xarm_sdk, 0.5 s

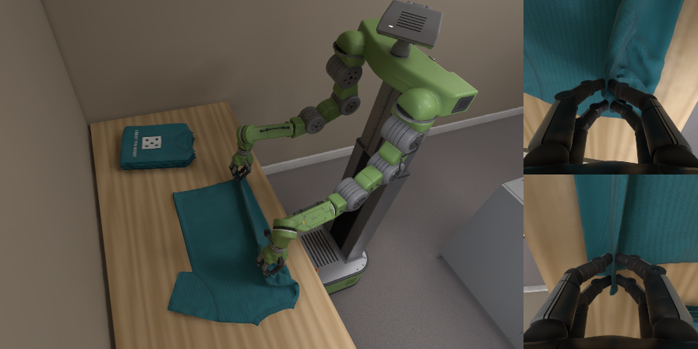R 513 -199 864, 10 0 -100, 100 -1 10, 0, tips 19 -3 147, 18 13 147, -18 12 147, -18 -3 145. L 576 303 897, 12 0 -99, -99 0 -12, 0, tips 19 2 147, 18 -14 147, -18 -6 148, -18 6 145. Base. Camera 925 829 2100, -31 -60 -74, -92 37 8
right.set_servo_cartesian([512.5, -198.8, 864.1, 174.3, -0.3, 89.6])
right.set_gripper_position(2)
right.move_thumb(18.6, -3.0, 147.2)
right.move_index(18.4, 13.3, 147.2)
right.move_middle(-18.4, 11.8, 147.5)
right.move_ring(-18.4, -2.8, 144.9)
left.set_servo_cartesian([576.3, 303.2, 897.4, -173.0, -0.1, -90.3])
left.set_gripper_position(0)
left.move_thumb(18.6, 2.0, 146.5)
left.move_index(18.4, -13.7, 147.1)
left.move_middle(-18.4, -6.4, 148.4)
left.move_ring(-18.4, 6.1, 145.2)
base.move(0.0, 0.0, 0.0)

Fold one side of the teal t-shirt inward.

right.set_servo_cartesian([519.4, -199.2, 844.3, 172.5, -0.2, 89.7])
right.set_gripper_position(0)
right.move_thumb(18.6, 24.5, 129.8)
right.move_index(18.4, -26.1, 123.2)
right.move_middle(-18.4, -26.2, 123.1)
right.move_ring(-18.4, 30.1, 121.8)
left.set_servo_cartesian([590.0, 304.0, 853.3, -168.5, 0.1, -90.5])
left.move_thumb(18.4, -24.4, 129.3)
left.move_index(18.4, 25.2, 123.2)
left.move_middle(-18.4, 33.2, 119.9)
left.move_ring(-18.4, -27.4, 123.4)
base.move(-0.1, -0.1, 0.0)
